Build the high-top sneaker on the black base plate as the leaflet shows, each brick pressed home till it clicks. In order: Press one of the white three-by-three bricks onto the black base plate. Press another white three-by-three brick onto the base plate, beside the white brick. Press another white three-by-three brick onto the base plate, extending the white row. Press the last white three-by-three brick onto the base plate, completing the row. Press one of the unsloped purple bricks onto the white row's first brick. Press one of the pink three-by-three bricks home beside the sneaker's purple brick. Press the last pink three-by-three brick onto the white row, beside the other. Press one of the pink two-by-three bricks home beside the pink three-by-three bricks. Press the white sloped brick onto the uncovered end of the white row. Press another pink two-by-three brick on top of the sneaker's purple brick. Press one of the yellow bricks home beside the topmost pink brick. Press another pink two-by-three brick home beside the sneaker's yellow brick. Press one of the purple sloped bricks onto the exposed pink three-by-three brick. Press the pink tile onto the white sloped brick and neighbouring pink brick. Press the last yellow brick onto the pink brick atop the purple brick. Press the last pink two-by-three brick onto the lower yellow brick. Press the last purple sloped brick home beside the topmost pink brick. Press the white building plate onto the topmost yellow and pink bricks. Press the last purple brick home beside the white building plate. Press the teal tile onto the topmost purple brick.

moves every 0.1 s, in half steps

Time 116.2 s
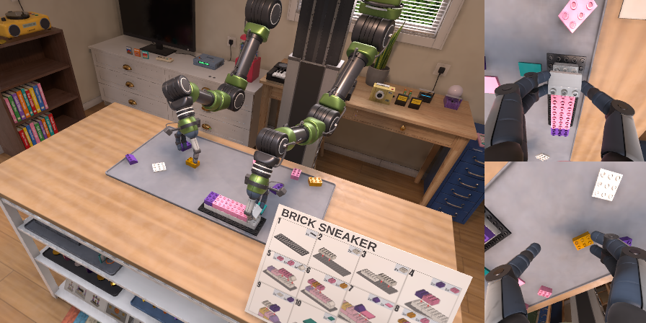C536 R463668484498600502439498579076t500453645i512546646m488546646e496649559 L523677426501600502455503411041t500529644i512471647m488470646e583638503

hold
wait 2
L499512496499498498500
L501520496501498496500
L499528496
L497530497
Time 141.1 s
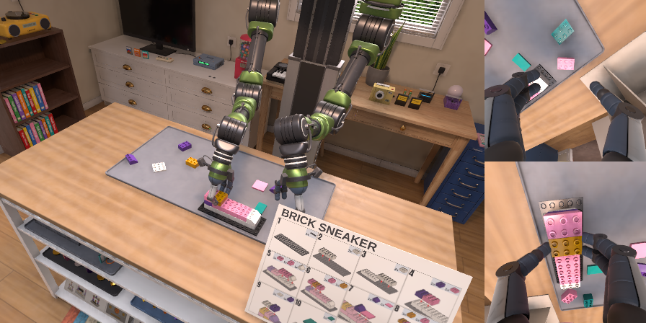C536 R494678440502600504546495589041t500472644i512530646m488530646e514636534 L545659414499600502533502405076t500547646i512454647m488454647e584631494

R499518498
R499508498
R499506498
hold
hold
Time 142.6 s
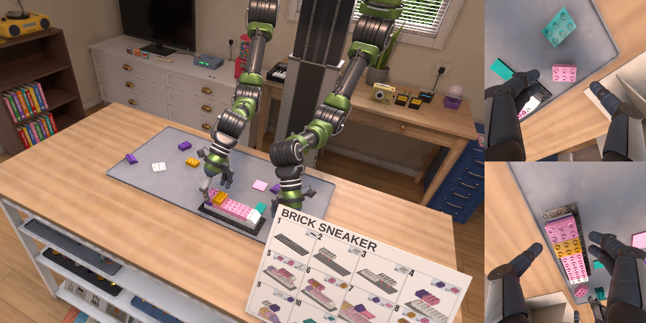C536 R490673443502600500565498576073t500454645i512544647m488544647e514637536 L545678413499600502533502405076t500547646i512454647m488454647e586635497

R446480521487578499500
R455488517490566501500t500499500
R466494512494548500500
R481500505496526501500
R490502501
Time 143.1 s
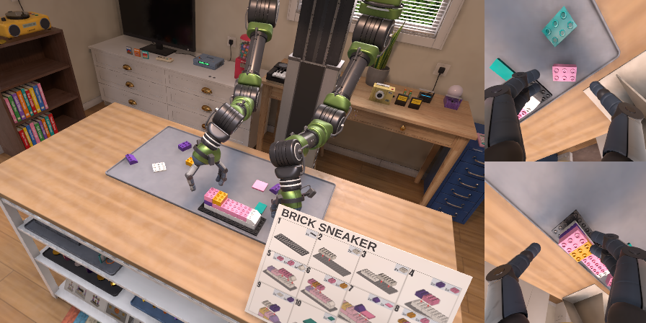C536 R483670446501600493589502546076t500453645i512546647m488546647e512638537 L545678413499600502533502405076t500547646i512454647m488454647e586635497

hold
hold
L497514497500496500500t500497500i500504500m500504500
L495526497500492500500t500496500i500505500m500509500
R499504496 L493540498500490500500t500496500m500504500
L493548498500492500500t500496500i500505500m500505500
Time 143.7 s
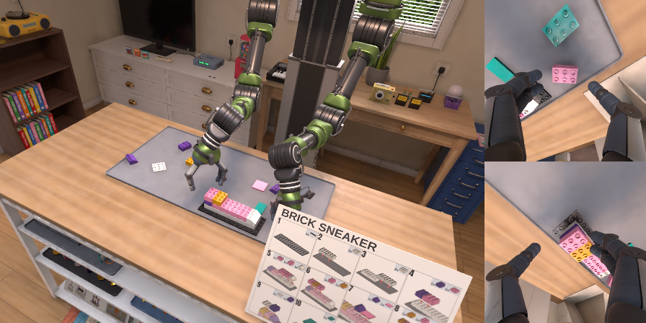C536 R483670446501600493589502545076t500453645i512546647m488546647e513639537 L545680413499600502535502406070t500545646i512457647m488458647e586635497

L495548497500494500500t500495500i500505500m500504500
L497546497
L497536497i500502500m500502500
L497526497t500490498i500508499m500508499
L497516497t500496499i500503499m500503499
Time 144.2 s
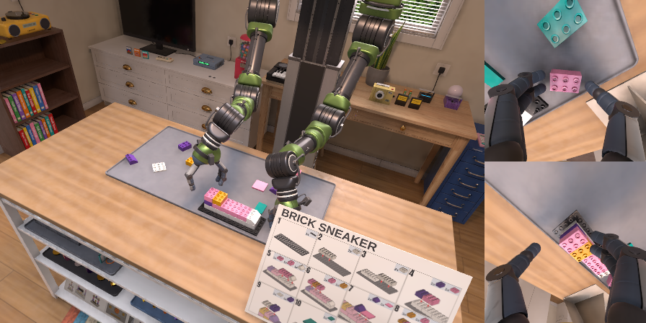C536 R483670446501600493589502545076t500453645i512546647m488546647e513639537 L544688413499600502538502408058t500538646i512463647m488463647e586635497

Lt500499500i500501500m500499500
Lt500504500i500497500m500497500
Lt500503500
Lt500502500m500499500
hold
R495500497498506501500 Lt500492500i500509500m500508500
R487496499494516500500 Lt500488500i500512500m500512500
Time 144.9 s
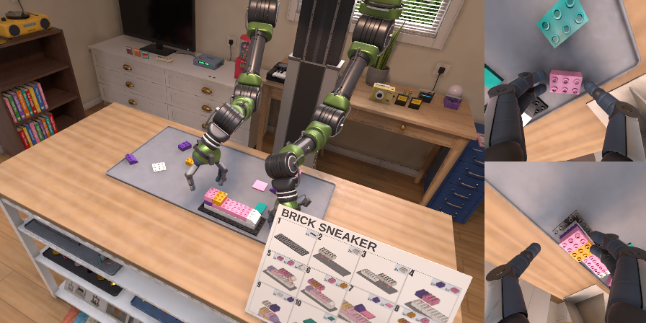C536 R483670446501600493589502545076t500453645i512546647m488546647e513639537 L544689413499600502538502408056t500537645i512464646m488464647e586635497

R475492507488538501500 L496506495t500488500i500512500m500512500
R457490516484564500500 Lt500498500i500502500m500502500
R440492523477590500500 L496496495t500489497i500508498m500508498
R426496527470606498500 L495480497t500480493i500515495m500515495
R420500526463614496500 L484452502500508500500t500475491i500519494m500519494
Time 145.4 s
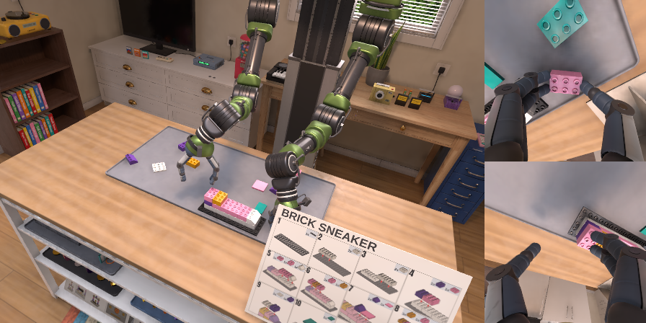C536 R474667450495598480600505499076t500453645i512546647m488546647e511639539 L544688413499600502538502408042t500530645i512471646m488471647e586635497

R416502527459616493500 L465420516502520499500
R416502527453614488500 L434402533502538499500t500475491i500521494m500521494
R414504528448612483500 L404404550502556499500
R414508526445610480500 L379422565502570499500t500476492
R411510525441606475500 L364446571500580500500
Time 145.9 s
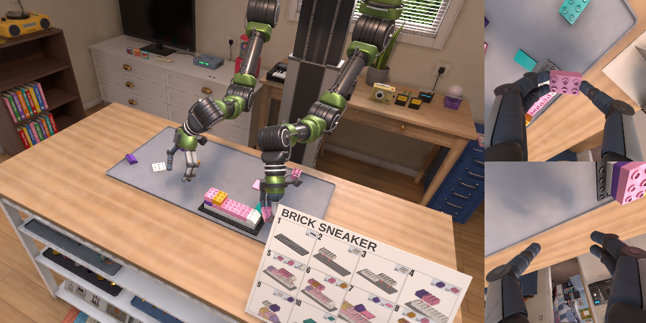C536 R457667456478588458567482428076t500453645i512546647m488546647e505641542 L530669421500600503511503401041t500529644i512471646m488471646e581634499

R409510525438604471500 L361472574500582500500
R408510528437600466500 L366494570500580500500
R410512533437598461500 L387510558502566499500
R409512538438596455500 L418522541502548501500
R412512541442596450500 L451530524501528502500
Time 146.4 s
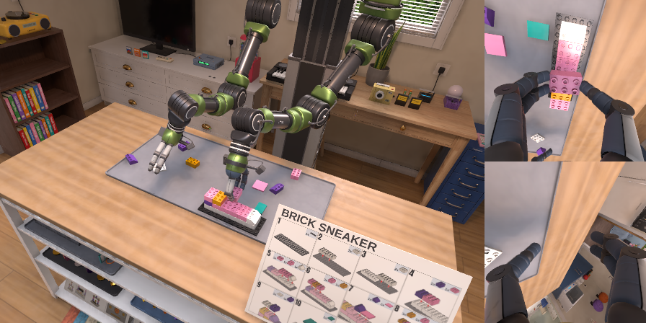C536 R439668461463574444505442419076t500453645i512546647m488546647e497644549 L507666434502600502463503407041t500529644i512471646m488471646e572631504

R413512547449596442500 L475532509
R417514552457596435500 L492528500501504502500
R421516559464596431500 L497522497
R428516561474596428500 L499516496
R433516564484598426500
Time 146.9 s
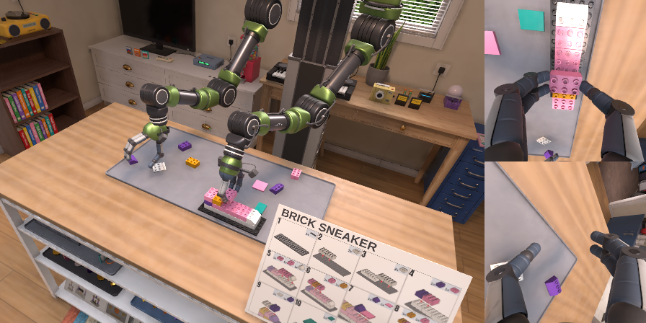C536 R422671472456574449433435465076t500453645i512546647m488546647e485643556 L502671437502600503455503411041t500529644i512471646m488471646e571631505

R437516565492598425500
R442518568499600428500
R446518567504602432500
R448520566507606436500
R451524563513606440500
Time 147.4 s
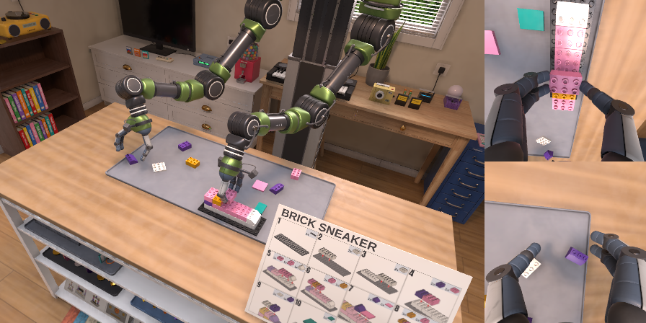C536 R408674489473593476409482537076t500453645i512546647m488546647e473636559 L502671437501600503455503411041t500529644i512471646m488471646e572631505

R456526558519600447500
R465526547523582454500
R480524534523556464500
R493518519518532476500
R498512507511514487500
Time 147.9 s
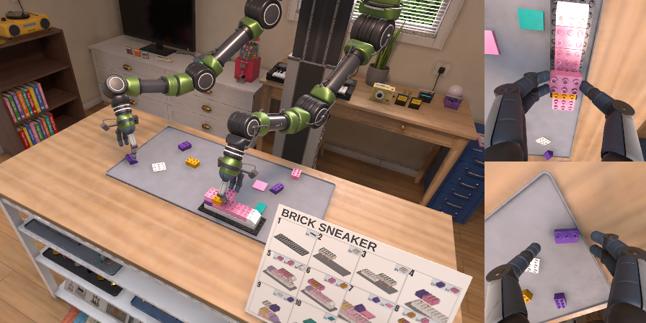C536 R403679499495600498437498578076t500453645i512546647m488546647e464628559 L502671437501600503455503411041t500529644i512471646m488471646e572632505

hold
hold
hold
hold
L498514494
L498522492501500498500
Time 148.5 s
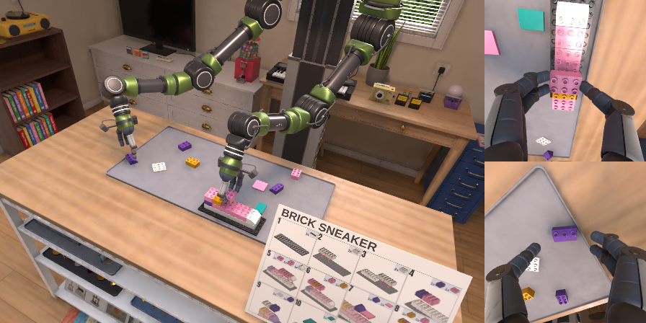C536 R403679500499600502440498580076t500453645i512546647m488546647e463627559 L502671437501600503455503411041t500529644i512471646m488471646e572632505

L496530493
L496530495
L495526497
L497520497
L497516497
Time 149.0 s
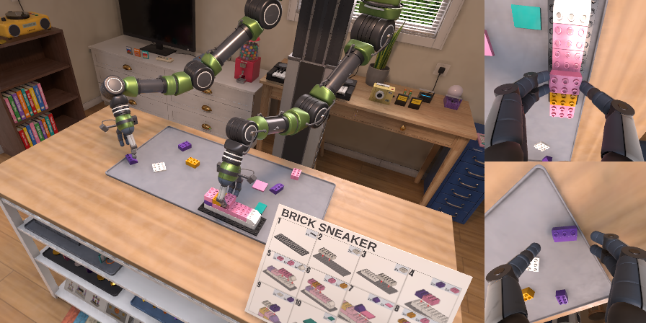C536 R403679500499600502440498580076t500453645i512546647m488546647e463627559 L502676437503600503455504411041t500529644i512471646m488471646e571631505

L499514496
L499514498
L499516498
L498522494
L498528492504500499500
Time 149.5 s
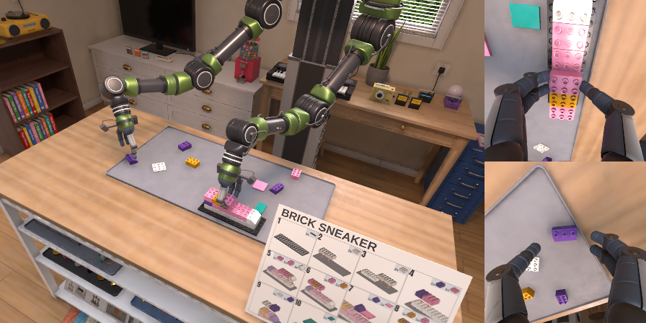C536 R403679500499600501440498580076t500453645i512546647m488546647e463627559 L502677437502600503455503411041t500529644i512470646m488470646e571631505

L498532492
L501536496
L501534496500500500500
L501530498498500501500
L501520498
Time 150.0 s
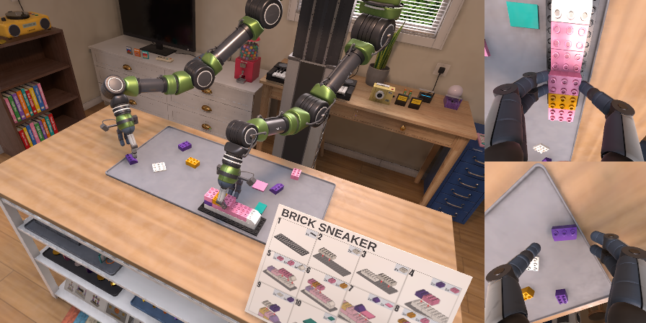C536 R403679500499600501440498580076t500453645i512546647m488546647e463627559 L502678437502600503455504411041t500528644i512470646m488470646e571630505

L501508498
hold
L499508496
hold
hold
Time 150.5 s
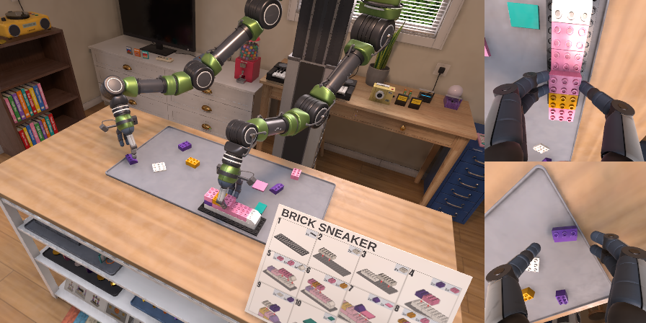C536 R403679500499600502440498580076t500453645i512546647m488546647e463627559 L502678437502600503455504411041t500528644i512470646m488470646e571631505

hold
hold
R498514494t500505500i500495500m500495500 L499508496t500488497i500511498m500511498
R498526494 L499506496t500501500i500501500m500501500
R498538494t500505500i500495500m500495500 L499504496t500501500i500499500m500499500
R496544495t500505500i500495500m500495500 L501502496t500502500i500497500m500497500
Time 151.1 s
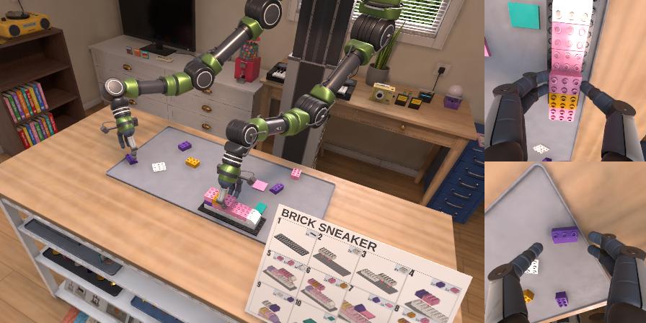C536 R403682500500600502440498580068t500457645i512542647m488542646e463627559 L502678437502600503455504411044t500531644i512469646m488469646e571631505

R496542495501500502500t500501500i500499500m500499500 L504488499t500503500i500496500m500496500
R497536497t500507500i500495500m500495500 L512472507500498500500t500508500i500492500m500492500
R499526496t500503500i500497500m500497500 L538454531t500518500i500487500m500486500
R501518496t500509499i500493499m500493499 L567446554498496501500t500515501i500488500m500488500
R503512489t500501500i500499500m500499500 L597448579499496502500t500509501
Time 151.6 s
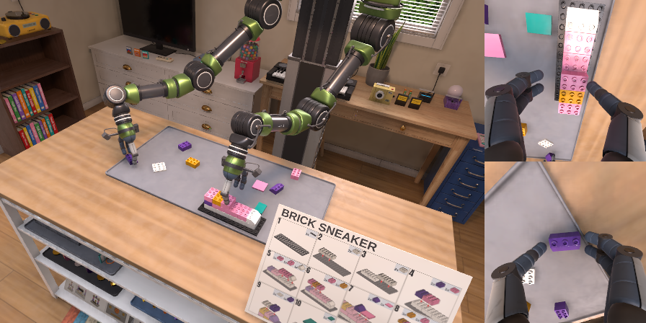C536 R403688500499600502440498580057t500463645i512537646m488537646e463628559 L507671441502600502456503410071t500545645i512457646m488457647e575637509

R506508484t500499500 L615458595499494502500
R509506479 L626470604498494501500
R511506478 L630480609498494501500
R511510478 L632486611500494500500
R509512479 L632492611500492500500
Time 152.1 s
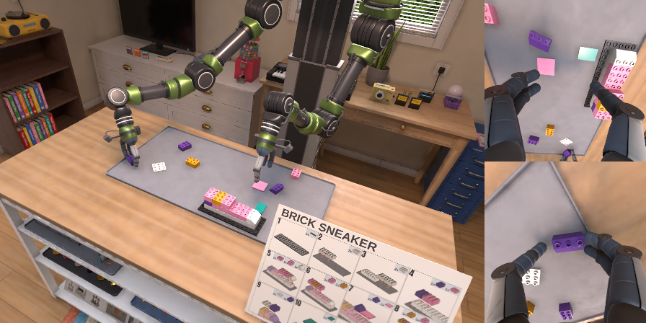C536 R405689497499600502440498580057t500462645i512537647m488537646e464627558 L532664463499600499459499409076t500547645i512454646m488454646e593654525

R507512481 L632498609499492498500
R504512484 L632504609498492499500
L624512605498492499500
L615518595500492500500
R496506493m500499500 L588522571500494500500
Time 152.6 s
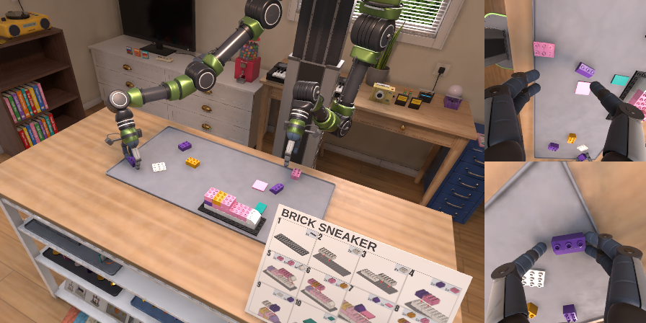C536 R407690495499600502440498580058t500462645i512537647m488538647e465627556 L558664485499600497465497406076t500547645i512454646m488454646e615663545

L561524547
L531518523501496498500
hold
L504506499
L501506498500500500500
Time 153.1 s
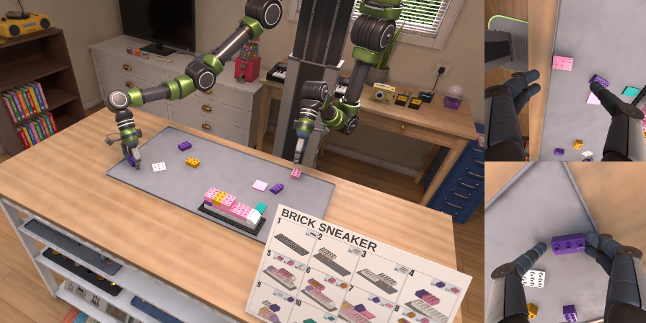C536 R407691495499600502440498580058t500462645i512537647m488537647e465627556 L566666492499600497467497406076t500547645i512454646m488454646e623664552

hold
hold
hold
Lt500502501i500498501m500498501
Lt500509502i500492502m500492502
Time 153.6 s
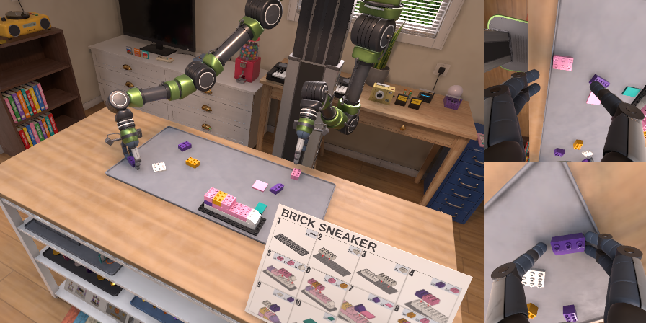C536 R407691495499600502440498580058t500462645i512537647m488537647e465627556 L566667492499600497467497406077t500548646i512453646m488453647e624664552

Lt500518502i500487502m500487502
Lt500523500i500478500m500478500
Lt500517499i500484499m500484499
Lt500512498i500486498m500485498
Li500493499
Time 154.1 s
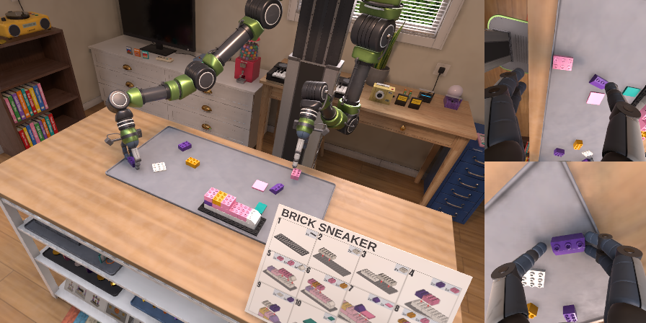C536 R407690495499600502440498580058t500462645i512537647m488537647e465627556 L566667492499600497467497406126t500574646i512429647m488429647e624664552

Li500495499
hold
Rt500508500i500492500m500492500 Lt500491500i500509500m500509500
Rt500512500i500488500m500488500 Lt500488500i500512500m500512500
Rt500512500i500488500m500488500 Li500512500m500512500
Rt500503500i500498500m500498500 Lt500490499i500511499m500511499
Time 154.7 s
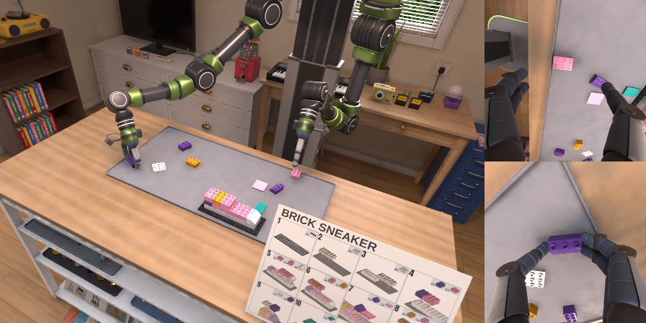C536 R407690495499600502440498580044t500469646i512530647m488530647e465627556 L566667492499600497467497406110t500565646i512438647m488437647e624664552

Rt500511497i500493498m500492498 Lt500489500i500511500m500511500
Rt500521493i500485496m500485496 Lt500489500i500511500m500511500
Rt500526490i500480494m500480494 Lt500488500i500512500m500512500
Rt500524491 Lt500489499i500512496m500512497
Rt500525491i500478493m500478493 Lt500489495i500512492m500512493
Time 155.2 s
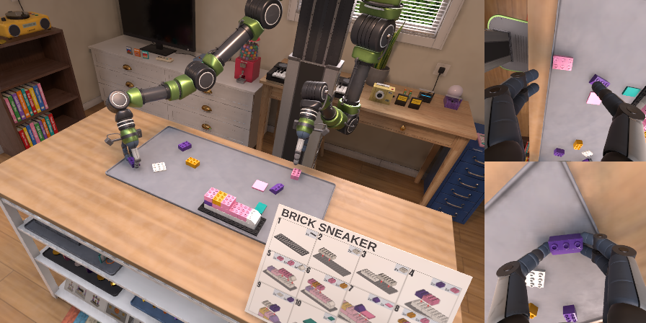C536 R407691495499600502440498580042t500472645i512530647m488530647e465627556 L566667492499600497467497406082t500551646i512452647m488452647e624664552

Lt500488490i500513486m500513487
Lt500488486i500509489m500510488
Lt500493499i500503500m500503500
Lt500499497i500501497m500501497
Lt500499499i500501499m500501499
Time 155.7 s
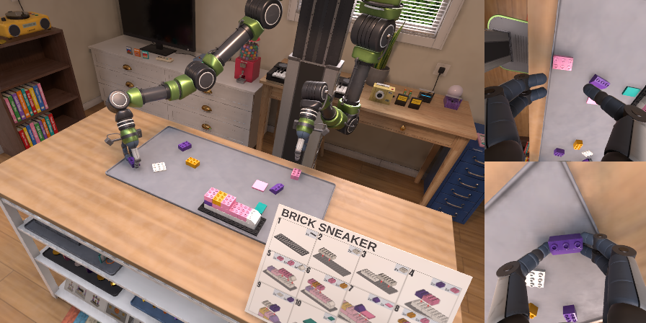C536 R407691495499600502440498580041t500472645i512530647m488530647e465627556 L566667492499600497467497406052t500535637i512466636m488466637e624664552

Lt500490494i500508495m500508495
Lt500499496i500501497m500501496
Lt500498499i500501499m500501499
Lt500492493i500505496m500506496
Lt500501497i500498499m500498499
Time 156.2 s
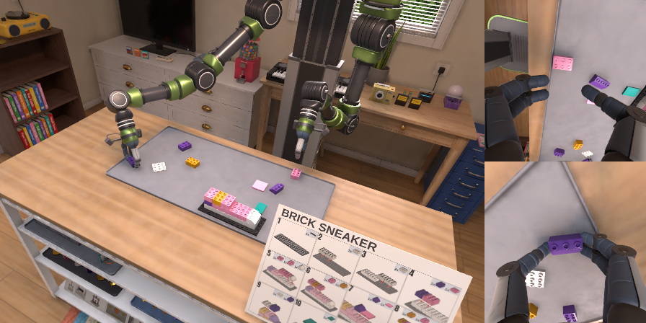C536 R407691495499600502440498580041t500472645i512530647m488530647e465627556 L566667492499600497467497406044t500532632i512470631m488470632e624664552

Lt500502498m500498499
R498498492497498503500 Lt500506501
R499486488492492508500
R508472477486474516500
R523462463480448526500
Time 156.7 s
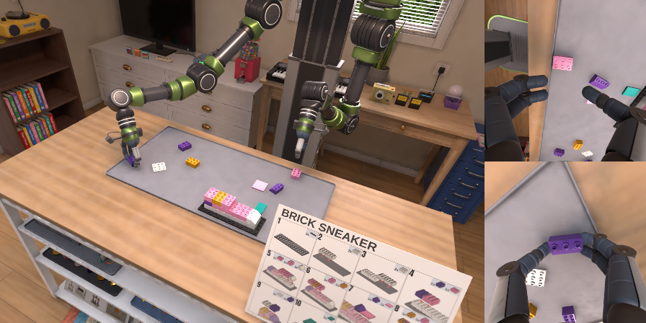C536 R407688494495600498436498577041t500472645i512530647m488530647e466630557 L566667492499600497467497406046t500532629i512469630m488469630e624664552

R539458448480422534500
R553460438483404542500
R560466433486396547500
R564474430487394551500
R565478428491394557500
